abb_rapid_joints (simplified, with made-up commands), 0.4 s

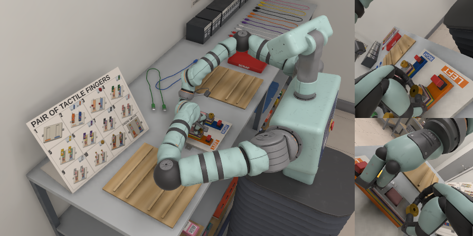R joints 98 38 -88 92 122 -47 -14, 474 57 905, 1 0 -100, -2 100 0, 10, tips 14 23 91, 15 53 92, 6 38 53. L joints 72 58 -63 123 105 -63 4, 392 55 905, 0 0 -100, -2 100 0, 9, tips 17 -24 90, 15 -53 91, 5 -37 55. Torso joints 210. Base. Camera 11 926 1847, 36 -64 -68, -87 -50 1
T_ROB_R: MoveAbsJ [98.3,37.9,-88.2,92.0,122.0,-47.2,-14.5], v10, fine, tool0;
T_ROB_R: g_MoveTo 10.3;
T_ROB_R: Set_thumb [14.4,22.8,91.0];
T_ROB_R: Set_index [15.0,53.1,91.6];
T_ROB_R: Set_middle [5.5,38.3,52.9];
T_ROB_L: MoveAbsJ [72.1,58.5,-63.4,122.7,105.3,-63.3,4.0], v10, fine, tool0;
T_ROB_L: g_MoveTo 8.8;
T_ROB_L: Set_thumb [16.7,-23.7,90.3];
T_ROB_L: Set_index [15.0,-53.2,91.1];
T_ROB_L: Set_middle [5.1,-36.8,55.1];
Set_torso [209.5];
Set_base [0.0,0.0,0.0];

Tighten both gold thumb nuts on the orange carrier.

T_ROB_R: MoveAbsJ [98.3,37.8,-88.3,92.0,121.9,-47.1,-14.4], v10, fine, tool0;
T_ROB_R: g_MoveTo 0.0;
T_ROB_R: Set_thumb [15.6,30.8,87.9];
T_ROB_R: Set_index [16.1,46.3,88.6];
T_ROB_R: Set_middle [5.6,37.5,53.4];
T_ROB_L: MoveAbsJ [72.2,58.2,-63.3,121.9,107.3,-63.9,1.3], v10, fine, tool0;
T_ROB_L: g_MoveTo 0.0;
T_ROB_L: Set_thumb [16.6,-28.6,88.9];
T_ROB_L: Set_index [15.6,-47.9,89.9];
T_ROB_L: Set_middle [5.1,-37.6,53.8];
Set_base [0.0,0.2,0.0];
